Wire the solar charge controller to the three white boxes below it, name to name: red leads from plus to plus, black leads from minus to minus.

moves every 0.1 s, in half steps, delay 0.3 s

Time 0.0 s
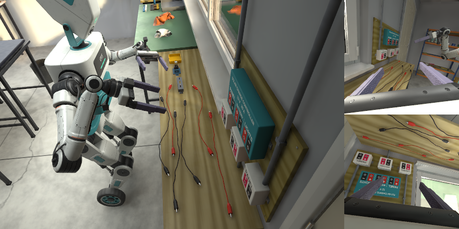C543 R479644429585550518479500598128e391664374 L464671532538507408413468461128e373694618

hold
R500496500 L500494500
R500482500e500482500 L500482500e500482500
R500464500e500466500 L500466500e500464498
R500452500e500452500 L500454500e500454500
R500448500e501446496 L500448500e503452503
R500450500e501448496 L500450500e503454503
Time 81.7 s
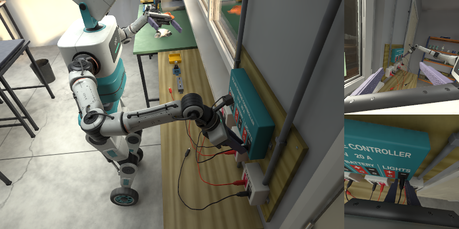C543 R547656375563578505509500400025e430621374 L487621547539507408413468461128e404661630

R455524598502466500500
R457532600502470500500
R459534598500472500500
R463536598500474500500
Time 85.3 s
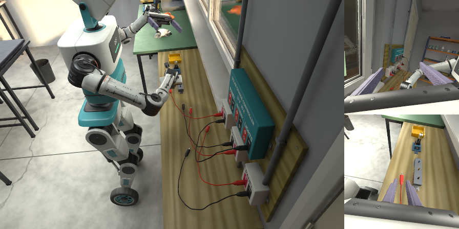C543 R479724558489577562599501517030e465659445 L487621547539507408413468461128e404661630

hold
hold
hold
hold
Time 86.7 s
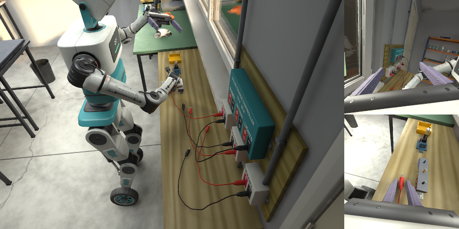C543 R479733563488577563598500518030e462663452 L487621547539507408413468461128e404661630

hold
R500500500
hold
hold
hold
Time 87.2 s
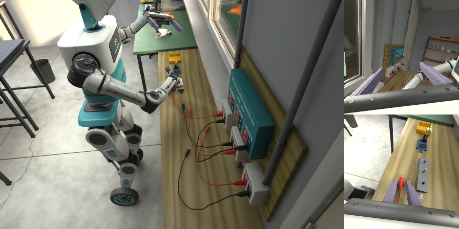C543 R479733563489577563598500518016e462663452 L487621547539507408413468461128e404661630

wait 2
R503476484500510500500
R508454464500522500500
R511448443500536500500
R512450431500546502500
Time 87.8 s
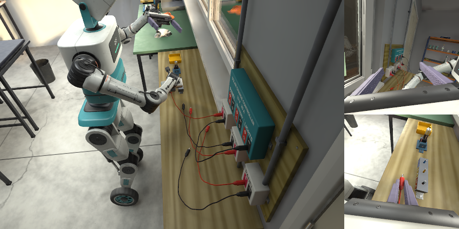C543 R480731561491577563599500515016e463663449 L487621547539507408413468461128e404661630

R516450417502552502500
R519452407502554502500
R521454401502552500500
R523458397500548500500
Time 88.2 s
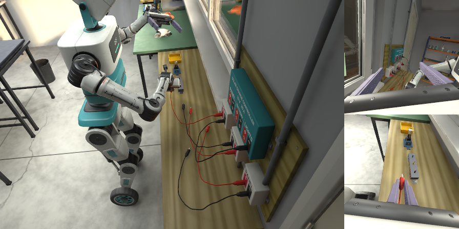C543 R483719546512577563598500482016e462661430 L487621547539507408413468461128e404661630

R523462395500544500500e466494428
R523464395500542502500e468486432
R523464393500542502500
R523464393498540500500
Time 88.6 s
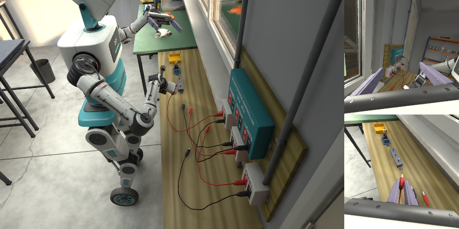C543 R487709524534576556585500448016e453662412 L487621547539507408413468461128e404661630

R523464393498538500500
R525464393500538500500
R525464393500538500500
R525464393500536500500e467458448
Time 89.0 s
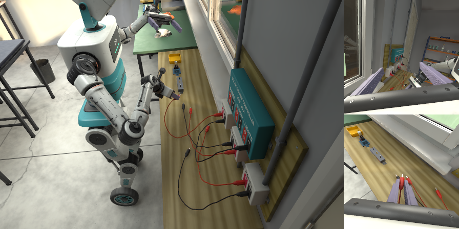C543 R492701500549576543566500425016e445658398 L487621547539507408413468461128e404661630

R525464393498536500500
R527462392498536500500
R527462392500536500500
R527460394500536500500
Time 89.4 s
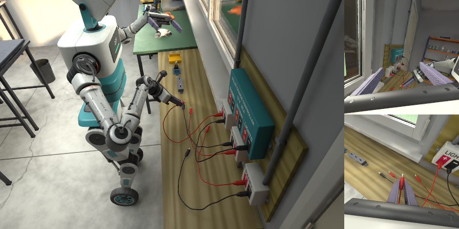C543 R498693476559576528543500410016e437650386 L487621547539507408413468461128e404661630

R527460394500534500500
R529460394500532500500
R531460396498522500500
R529460400498510500500
